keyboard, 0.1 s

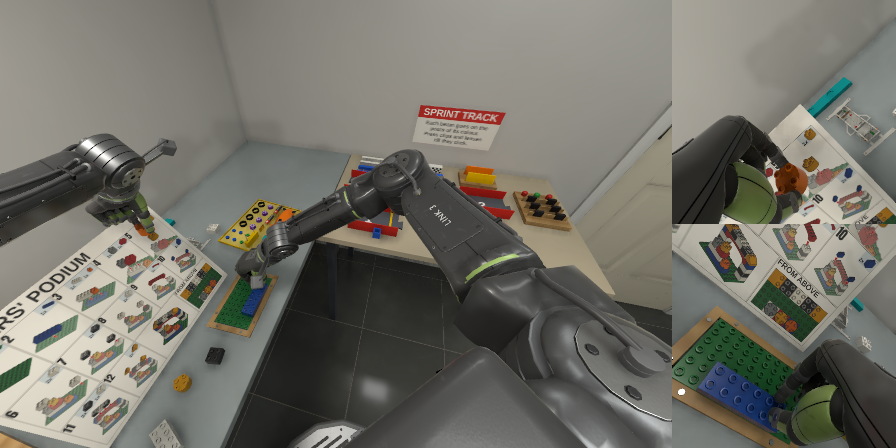R -223 614 384, 1 100 0, -97 1 24, 0, tips 15 36 124, 16 57 126, 7 44 75, -10 41 65, -22 39 59. L -434 396 398, 0 100 0, 91 0 -41, 13, tips 14 -29 124, 15 -69 125, 6 -45 62, -10 -43 56, -22 -42 51. Base. Camera 1439, 0 70 71, 100 0 0

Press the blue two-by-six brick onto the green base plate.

R> d2 f6 s1 L> r1 s1 x13
